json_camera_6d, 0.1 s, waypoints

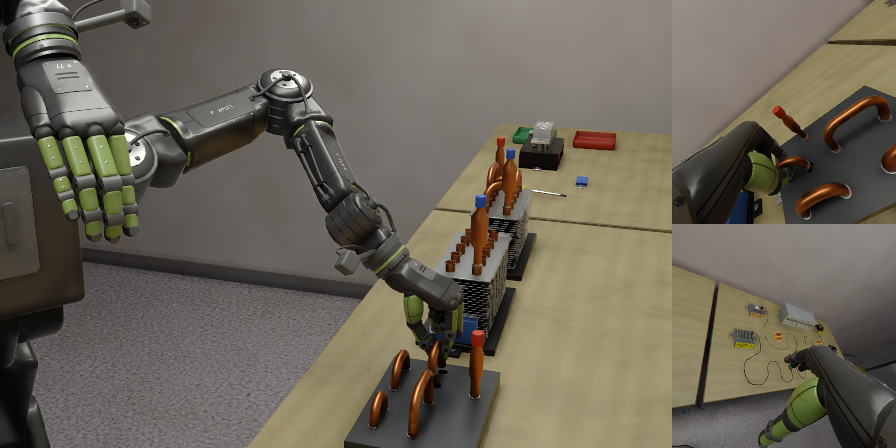R -220 -15 780, 0 95 31, 59 26 -77, 96, tips 15 -12 123, 21 106 124, 4 106 125, -13 107 122, -28 104 102. L 147 182 1196, 15 95 27, -93 5 35, 0, tips 15 -39 123, 17 -51 125, 7 -43 66, -10 -40 59, -21 -40 53. Base. Camera 610, 0 -95 -31
{"right": {"position": [-0.220, -0.015, 0.780], "rotation": [0.809, -0.181, 0.559, 0.587, 0.257, -0.768], "gripper": 0.096, "thumb": [0.015, -0.012, 0.123], "index": [0.021, 0.106, 0.124], "middle": [0.004, 0.106, 0.125], "ring": [-0.013, 0.107, 0.122], "little": [-0.028, 0.104, 0.102]}, "left": {"position": [0.147, 0.182, 1.196], "rotation": [-0.324, 0.302, -0.897, -0.934, 0.048, 0.354], "gripper": 0.000, "thumb": [0.015, -0.039, 0.123], "index": [0.017, -0.051, 0.125], "middle": [0.007, -0.043, 0.066], "ring": [-0.010, -0.040, 0.059], "little": [-0.021, -0.040, 0.053]}, "base": [0.000, 0.000, 0.000]}

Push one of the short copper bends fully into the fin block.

{"right": {"position": [-0.220, -0.015, 0.780], "rotation": [0.809, -0.182, 0.558, 0.587, 0.256, -0.768], "gripper": 0.096, "thumb": [0.015, -0.012, 0.123], "index": [0.021, 0.106, 0.124], "middle": [0.004, 0.106, 0.125], "ring": [-0.013, 0.107, 0.122], "little": [-0.028, 0.104, 0.102]}, "left": {"position": [0.148, 0.181, 1.196], "rotation": [-0.324, 0.302, -0.897, -0.934, 0.048, 0.354], "gripper": 0.000, "thumb": [0.015, -0.034, 0.123], "index": [0.016, -0.056, 0.125], "middle": [0.007, -0.043, 0.067], "ring": [-0.010, -0.040, 0.059], "little": [-0.021, -0.039, 0.054]}, "base": [0.000, 0.000, 0.000]}
